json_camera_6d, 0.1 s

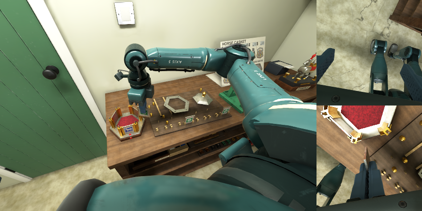R -60 17 468, 2 73 69, 22 -67 71, 2. L -364 163 192, -1 72 69, 87 -33 36, 110. Base. Head -29 43. Camera 484, 0 -73 -69
{"right": {"position": [-0.060, 0.017, 0.468], "rotation": [-0.976, -0.139, 0.170, 0.219, -0.672, 0.707], "gripper": 0.002}, "left": {"position": [-0.364, 0.163, 0.192], "rotation": [-0.492, -0.604, 0.627, 0.871, -0.334, 0.361], "gripper": 0.110}, "base": [0.000, 0.000, 0.000], "head": [-0.514, 0.758]}

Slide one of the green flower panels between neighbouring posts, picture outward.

{"right": {"position": [-0.118, 0.016, 0.458], "rotation": [-0.909, -0.283, 0.306, 0.417, -0.630, 0.655], "gripper": 0.000}, "left": {"position": [-0.364, 0.163, 0.192], "rotation": [-0.492, -0.604, 0.627, 0.871, -0.335, 0.360], "gripper": 0.110}, "base": [0.000, 0.000, 0.000], "head": [-0.513, 0.758]}
